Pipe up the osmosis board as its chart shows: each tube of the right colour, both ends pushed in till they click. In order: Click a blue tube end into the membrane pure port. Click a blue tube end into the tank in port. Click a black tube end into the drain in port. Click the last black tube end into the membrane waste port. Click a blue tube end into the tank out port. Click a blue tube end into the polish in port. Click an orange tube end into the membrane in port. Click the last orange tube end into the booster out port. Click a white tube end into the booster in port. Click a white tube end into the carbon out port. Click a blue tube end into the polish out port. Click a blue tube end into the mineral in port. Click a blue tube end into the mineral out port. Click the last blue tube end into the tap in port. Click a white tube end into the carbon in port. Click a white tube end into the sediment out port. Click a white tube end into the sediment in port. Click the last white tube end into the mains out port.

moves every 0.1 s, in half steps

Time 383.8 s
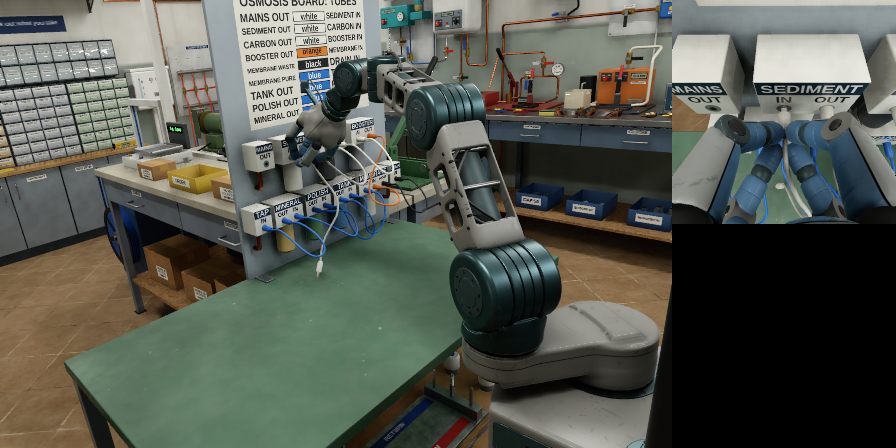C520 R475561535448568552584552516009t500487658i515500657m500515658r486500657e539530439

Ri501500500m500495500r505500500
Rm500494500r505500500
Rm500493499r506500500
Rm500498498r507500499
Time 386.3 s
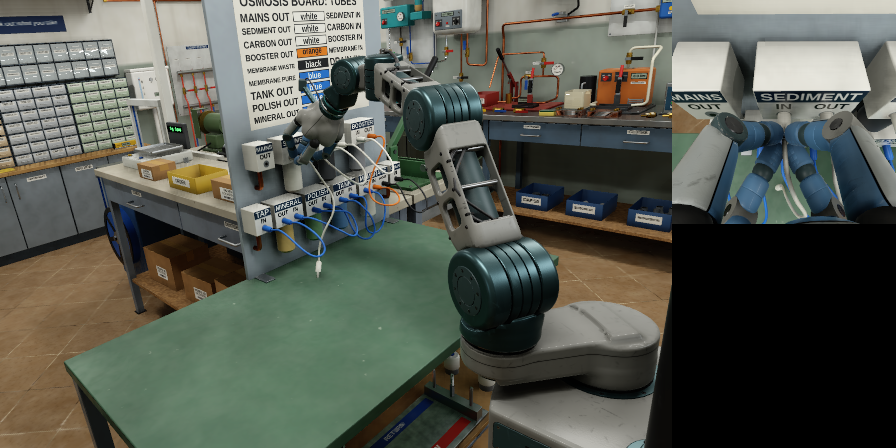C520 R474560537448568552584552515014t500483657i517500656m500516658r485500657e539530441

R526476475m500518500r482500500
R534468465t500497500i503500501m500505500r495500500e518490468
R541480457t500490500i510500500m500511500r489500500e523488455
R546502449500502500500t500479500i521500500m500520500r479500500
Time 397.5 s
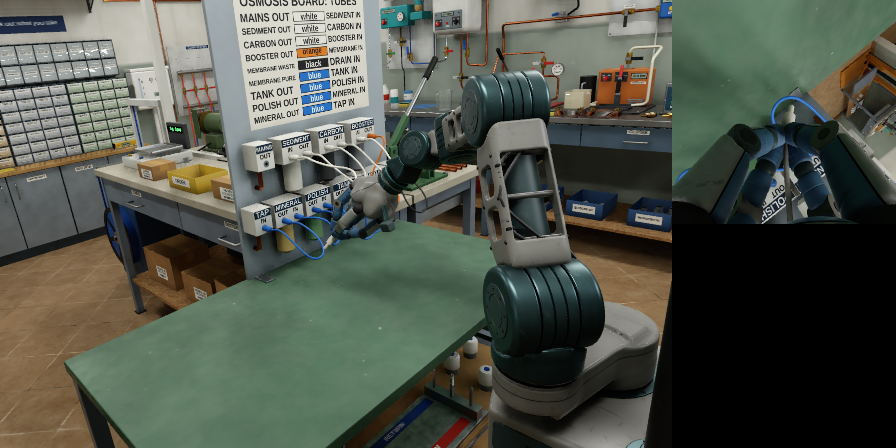C520 R496595501436569534446428544002t500492660i511500660m500513660r488500661e555526418

R498458482457550519500
R493460489457550519500
R490460492458550521500
R486458497460552522500
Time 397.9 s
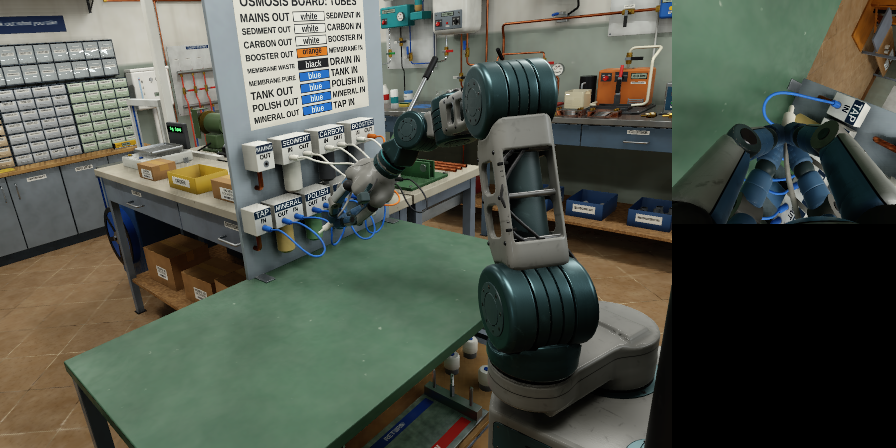C520 R495587498438570535479442579002t500492660i511500660m500513660r488500661e554522412

R483458500461552524500
R482458504461552524500
R480458508461550524500m500484493
R475458510463550527500
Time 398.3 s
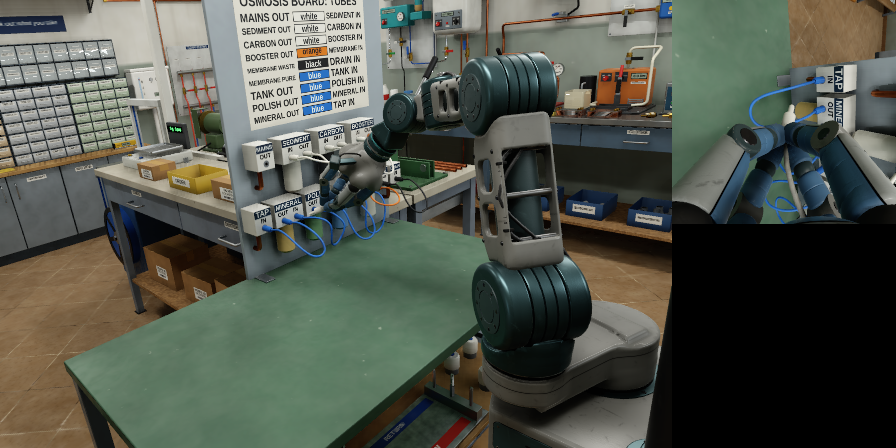C520 R491578499440570538520467592002t500492660i511500660m500513660r488500661e552521409

R473458511465550528500
R471458515464552529500
R470458519464552529500m500485492
R467458522463550531500
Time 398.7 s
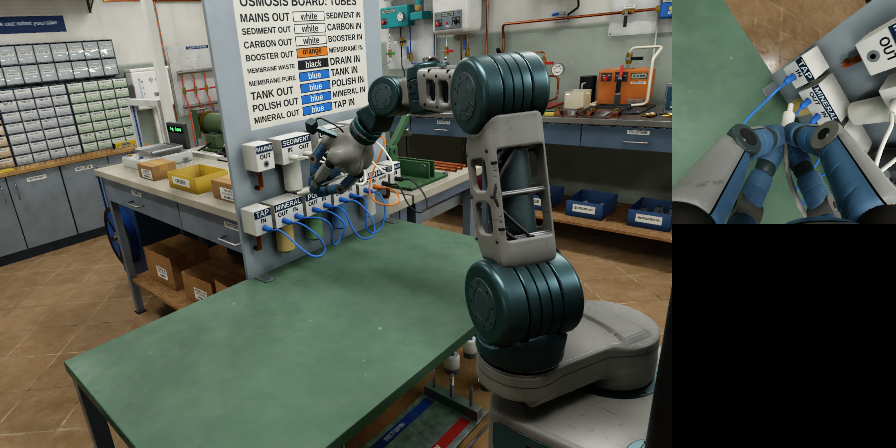C520 R485569502441569542557499582002t500492660i511500660m500513660r488500661e550520411

R464458523465550532500
R463458527465550532500
R461458531466548535500
R461462533466546535500
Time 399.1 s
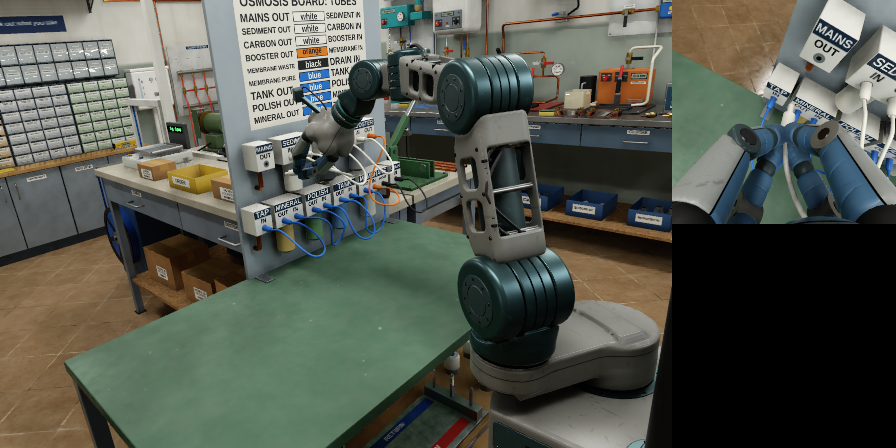C520 R477560508441567546578533553002t500492660i511500660m500513660r488500661e546521415

R460468534469544532500
R457478538479530522500r517500491
R461490537489516513500i484500492m500484492r518500491e476518542
R476498525495506507500t500514493i483500491m500482491r519500490
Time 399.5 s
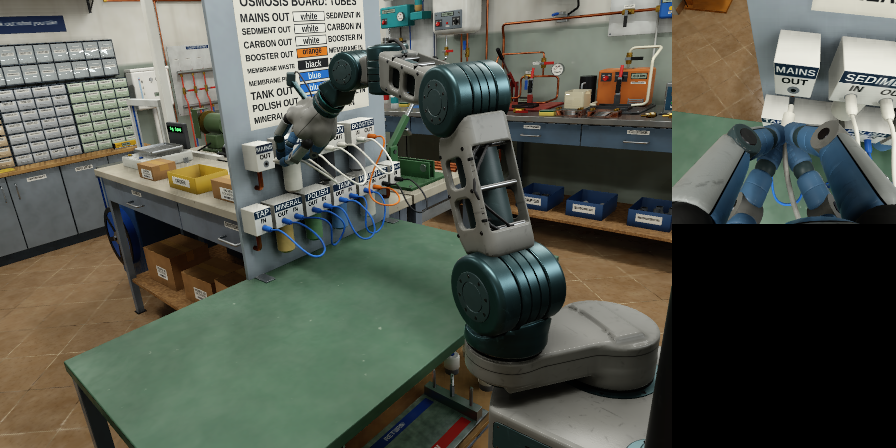C520 R468555516441565548580553527002t500492660i511500660m500513660r488500661e542523424

R491498507t500514492i482500490m500481490r521500488
Rt500512494i486500493m500485493r517500491
hold
Ri485500492m500484492r518500491
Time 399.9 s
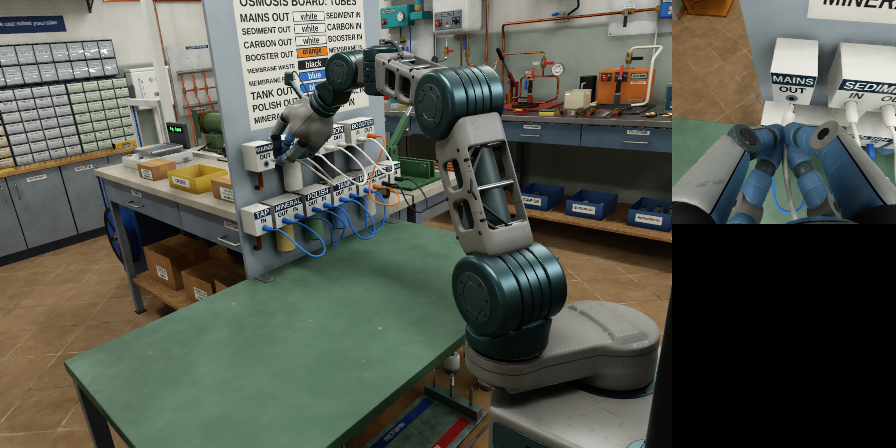C520 R467555517440564548580554527002t500492660i511500660m500513660r488500661e541524425

Ri486500493m500485493r517500491
hold
R499504502501500503500i484500492m500484492r518500491
R498512506506498506500t500514493i483500491m500482491r519500490
R497520509509496512500t500512494i485500492m500484492r518500491
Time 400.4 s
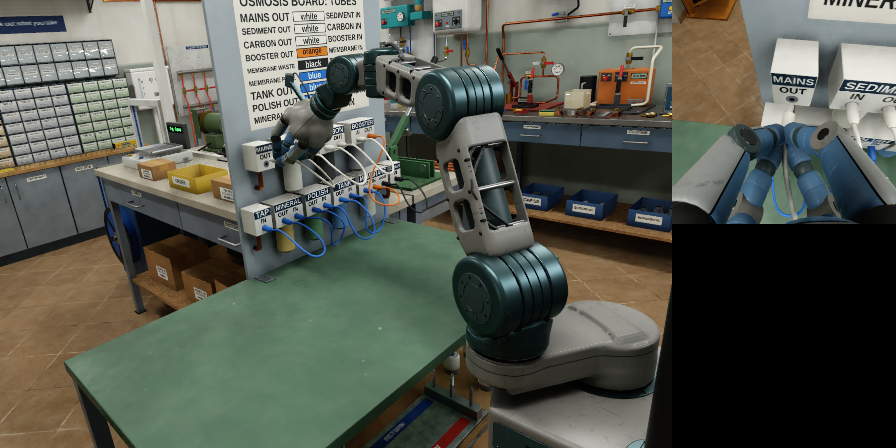C520 R467556517439562549578555528002t500492660i511500660m500513660r488500661e541524425

R494520511509494512500i486500493m500485493r517500491
R494516511507496509500
R493510508504498506500
R494508504
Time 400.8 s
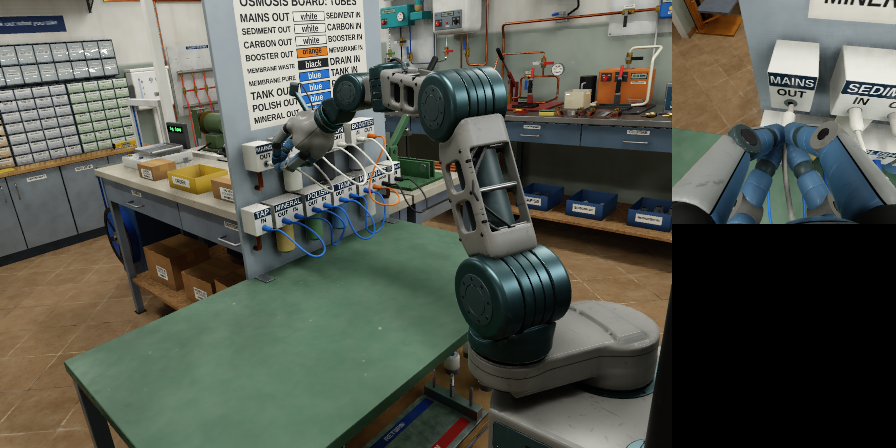C520 R465559519433555550574559533002t500492660i511500660m500513660r488500661e542525425

R494508504
R496506505
R496502505
R497500503
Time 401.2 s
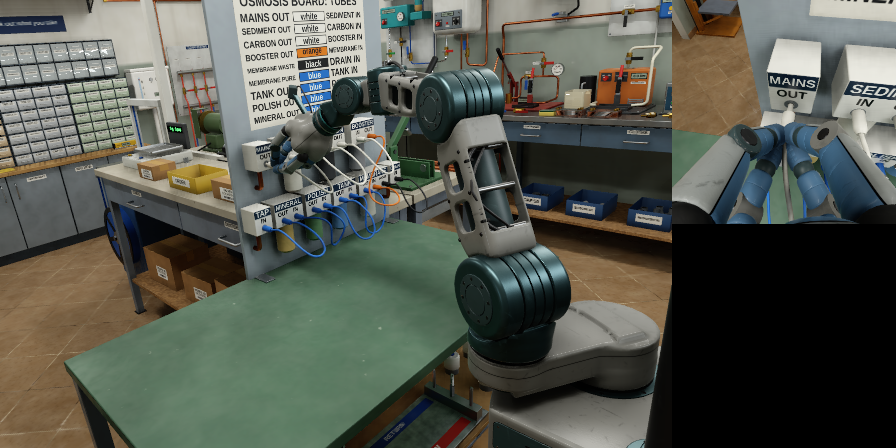C520 R464560520433555550574559533002t500492660i511500660m500513660r488500661e541525426

hold
R499498502
hold
hold
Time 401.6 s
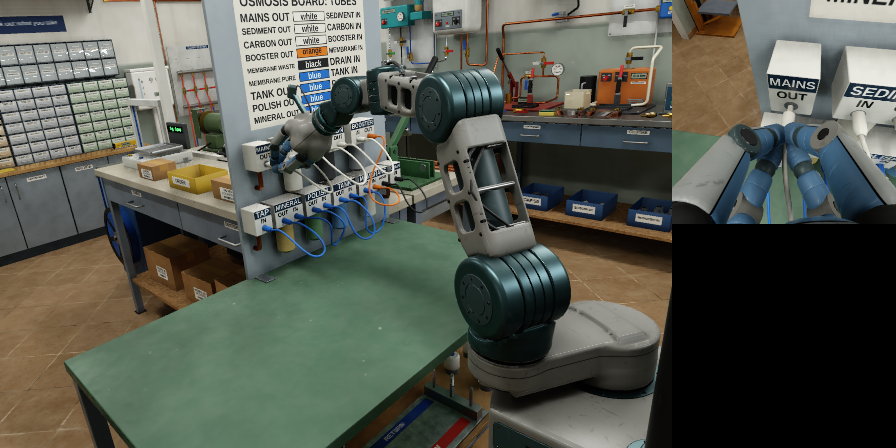C520 R464560520433555550574559533002t500492660i511500660m500513660r488500661e541525426

R497498503
R495498507
R493498508
R490500509
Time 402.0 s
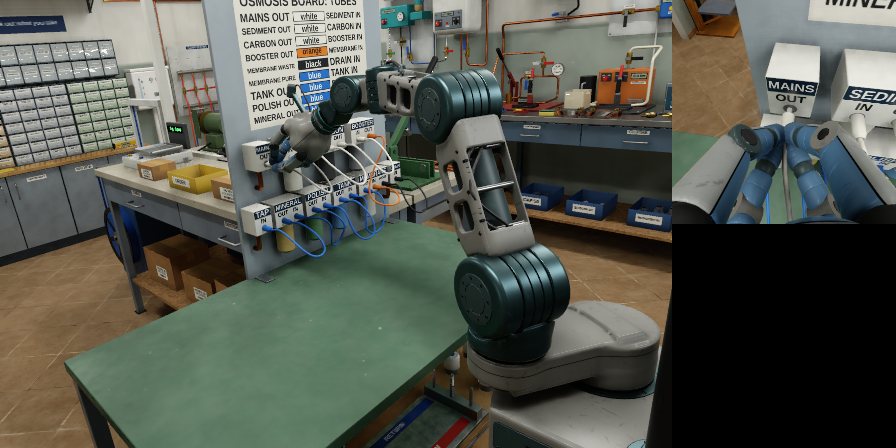C520 R463560521433555550574559533002t500492660i511500660m500513660r488500661e541525427

Rt500506495i491500494m500490494r511500493
Rt500495498i501500496m500500496r501500495
Rt500491498i508500497m500506497r494500496
Rt500488500i508500498m500507498r493500497
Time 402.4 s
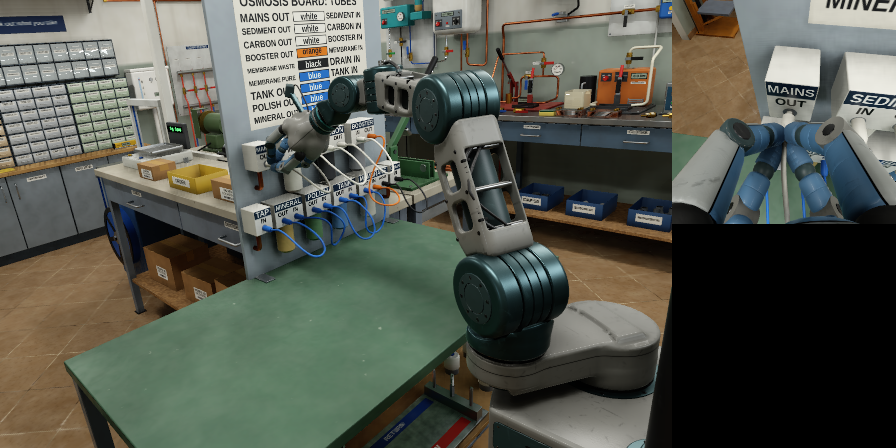C520 R462560522433555550574559533007t500488658i513500658m500514658r486500659e540526428

Rt500493499m500507499r492500498
R500500500m500504500r496500500
Rm500501500r499500500
hold
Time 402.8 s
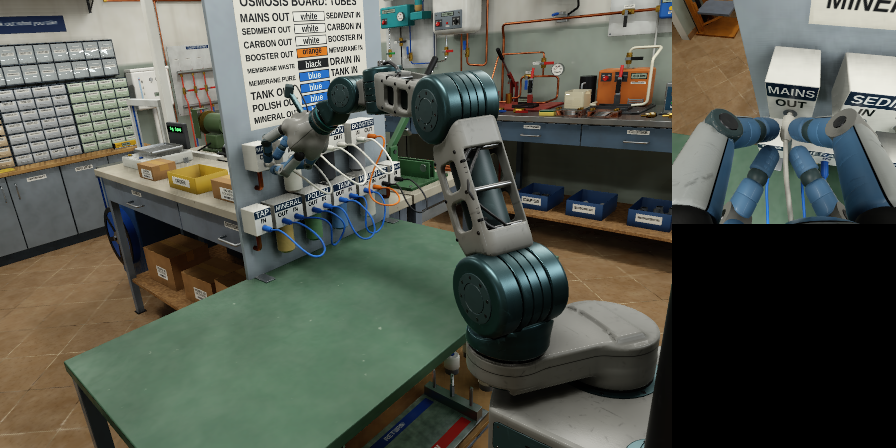C520 R462560522433555550574559533020t500481657i519500657m500520657r480500657e540526428

R499502502497504497500
R499502502493510491500
R497504501490514488500
R497504501490516488500
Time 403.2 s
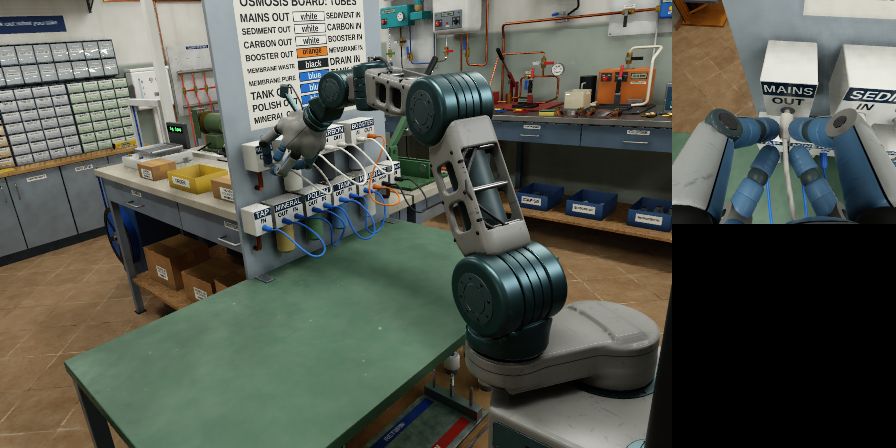C520 R462561522440562551579556524020t500481657i519500657m500520657r480500657e538526428

R497504501490516488500
R497502501491514488500
hold
hold
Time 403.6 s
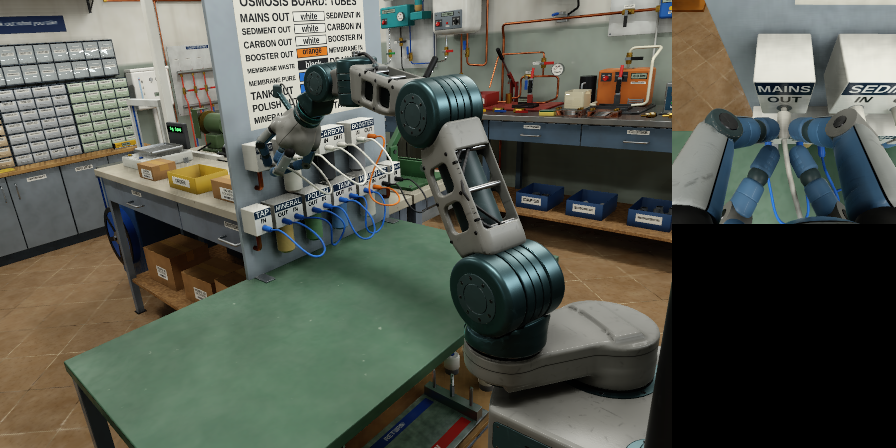C520 R462561522448568552584552516020t500481657i519500657m500520657r480500657e535527429

hold
Rt500505500i495500500m500496500r505500500
hold
R500500500t500505500m500496500
Rt500501500i495500500m500496500r505500500
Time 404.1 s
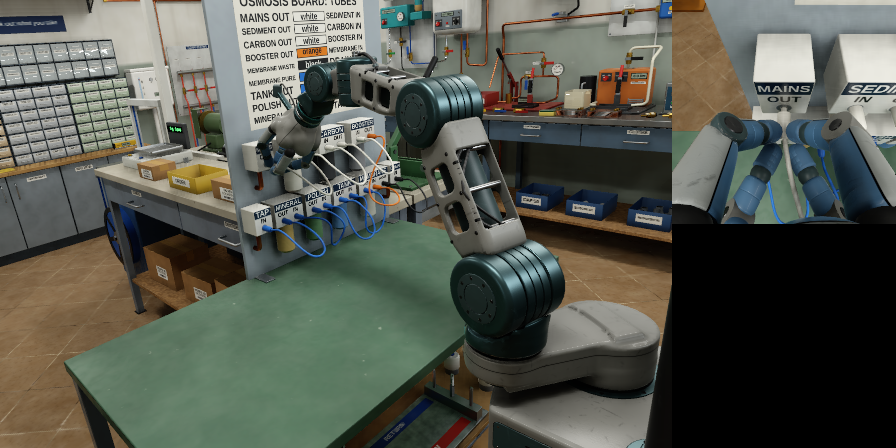C520 R462561522448568552584552516013t500484658i516500658m500517657r485500657e535527429

Ri500500499m500495500r505500500
Rt500500499i500500499m500495500r505500500
Rm500494500r505500500
Rm500494500r506500500
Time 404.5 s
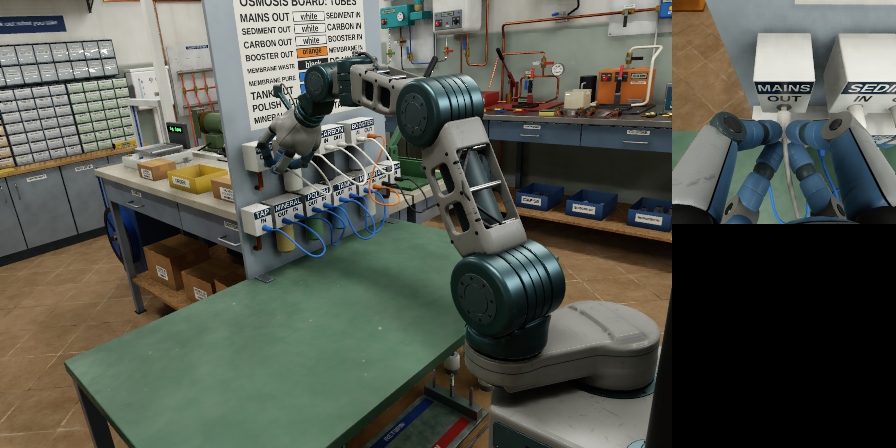C520 R462561522448568552584552516011t500484657i516500657m500514659r488500659e535527429

Rm500498499r507500499
Rm500495498r504500498
Rt500504499i494500498m500489495r509500495
Rt500504500i496500500m500491498r504500498
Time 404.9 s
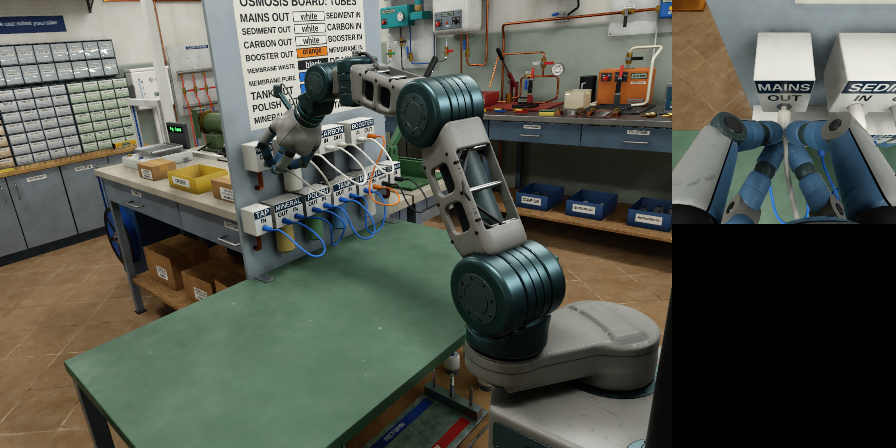C520 R462561522448568552584552516008t500486657i514500657m500514659r489500659e535527429

Rm500496498
Rt500501499i498500499m500492496r508500496
Rt500505497i493500496m500486493r514500493
Rr514500494
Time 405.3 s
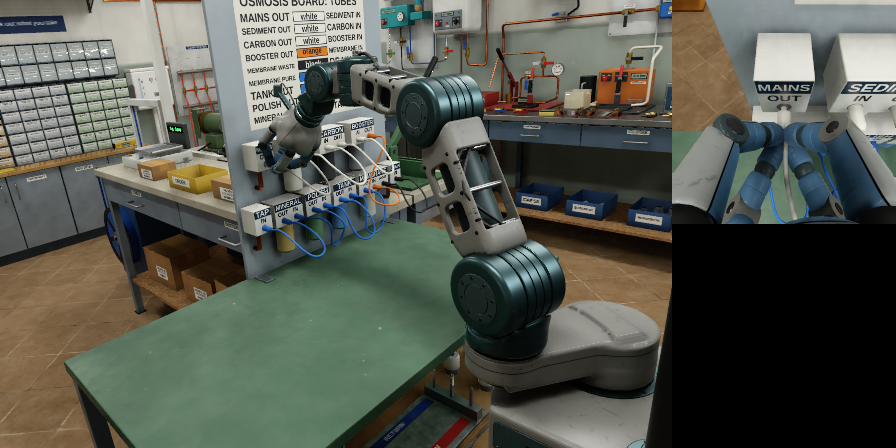C520 R462561522448568552584552516006t500488656i512500656m500513659r489500659e535527429

Rr513500494
R494500506
R490498509
R490498511i495500498
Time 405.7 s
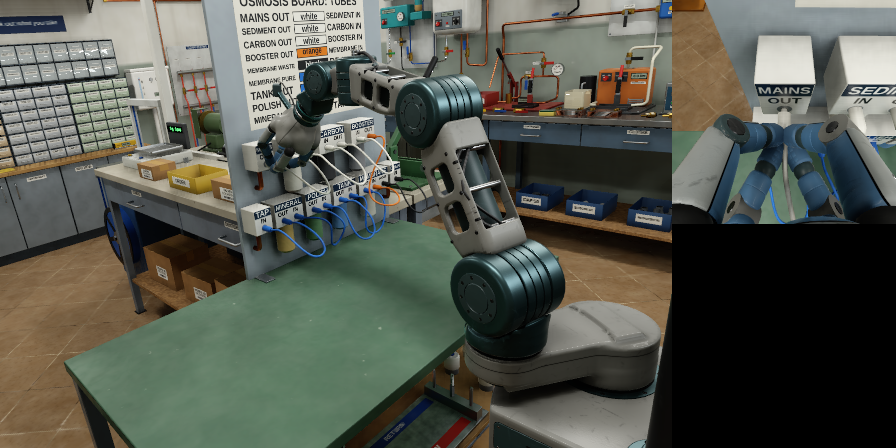C520 R462561523449568552584552516005t500488656i511500656m500513660r489500659e535527430

R489498513
R487498512
R484500514
R487502512
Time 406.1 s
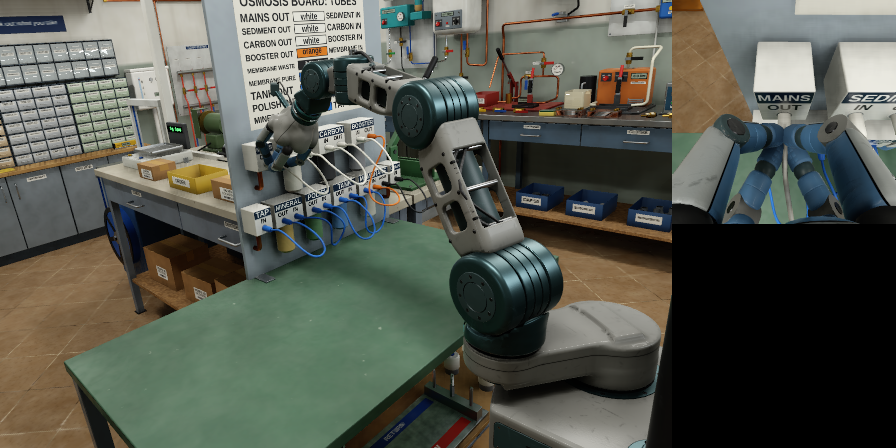C520 R461560524449568552584551515005t500488656i510500656m500513659r489500659e534527431

R487500512
hold
R487502512
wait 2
R494502506t500501500i498500499m500490495r510500495
